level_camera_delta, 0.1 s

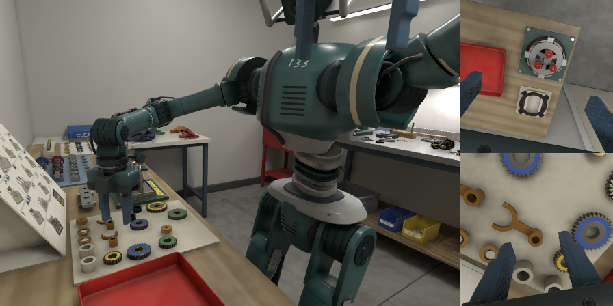R -266 308 603, 0 100 1, 97 0 -23, 47. L 126 -55 325, 0 100 0, 51 0 -86, 110. Base. Camera 379, 1 23 97, 100 -3 0

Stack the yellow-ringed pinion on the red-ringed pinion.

R510515455499500500500 L500500500500500500500 B500500500
